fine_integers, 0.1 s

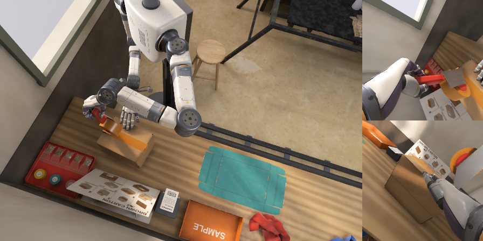R 345 183 944, 25 26 -93, 65 67 36, 30, tips 55 104 75, 27 144 97, 4 154 102, -17 145 98, -40 123 85. L 505 200 1252, 31 27 -91, -46 88 10, 16, tips 14 -30 124, 19 -60 125, 4 -62 125, -12 -52 121, -28 -56 109. Base. Camera 510 734 2241, -28 -26 -92, -79 61 6
34507,18323,94422,11070,27436,5093,2952,5510,10403,7454,2661,14354,9668,436,15355,10212,-1743,14490,9767,-3984,12268,8494,50466,19952,125227,-6340,26804,2709,1598,1356,-3003,12425,1905,-6049,12527,402,-6153,12524,-1215,-5195,12089,-2772,-5570,10911,0,0,0

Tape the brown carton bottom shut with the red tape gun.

34482,18080,93273,11228,27756,4388,1452,5500,10398,7454,2635,14105,9885,351,13784,11636,-1744,14397,9958,-4023,12311,8450,50657,19482,125128,-6340,26804,2710,72,1691,-6844,10601,1993,-3574,11352,475,-4735,11901,-1216,-5213,12097,-2721,-5518,10898,-3,8,3
